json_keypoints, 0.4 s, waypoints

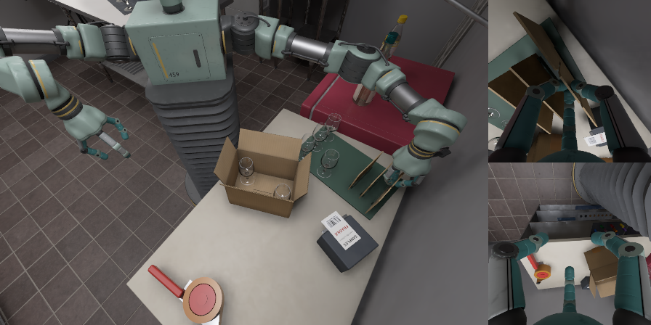R 390 -183 260, 2 21 -98, -35 92 19, 75, tips 0 -45 146, 40 23 146, -39 23 146. L 486 655 107, 6 5 -100, 79 61 8, 5, tips 0 11 147, 10 -6 147, -8 -6 147. Base. Camera 800 198 754, -55 -2 -83, 5 100 -6
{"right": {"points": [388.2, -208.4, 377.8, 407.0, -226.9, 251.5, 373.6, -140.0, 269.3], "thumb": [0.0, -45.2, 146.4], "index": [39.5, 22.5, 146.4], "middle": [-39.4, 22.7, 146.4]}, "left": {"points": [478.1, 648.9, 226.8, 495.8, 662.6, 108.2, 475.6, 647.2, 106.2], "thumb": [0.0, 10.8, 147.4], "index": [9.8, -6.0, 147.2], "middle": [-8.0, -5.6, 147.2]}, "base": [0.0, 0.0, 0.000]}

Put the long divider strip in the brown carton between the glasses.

{"right": {"points": [388.2, -208.5, 377.8, 407.1, -227.1, 251.5, 373.6, -139.9, 269.4], "index": [39.7, 22.3, 146.3], "middle": [-39.8, 22.4, 146.3]}, "left": {"points": [493.8, 636.6, 304.8, 509.4, 648.6, 186.0, 493.6, 636.5, 184.4], "thumb": [0.0, 2.0, 142.9], "index": [-0.8, 0.7, 141.2], "middle": [1.8, 0.9, 141.3]}}
